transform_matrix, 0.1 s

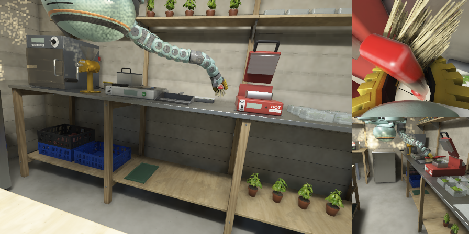R 557 -527 980, 57 -41 -71, 5 88 -47, 33. Camera -649 -575 1008, 94 27 -20, 29 -95 8
matrix: -0.817 0.047 0.575 0.557 -0.240 0.879 -0.412 -0.527 -0.525 -0.475 -0.707 0.980; gripper: 0.033

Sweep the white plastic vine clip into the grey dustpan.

matrix: -0.816 0.047 0.577 0.557 -0.241 0.879 -0.412 -0.527 -0.526 -0.475 -0.705 1.001; gripper: 0.000
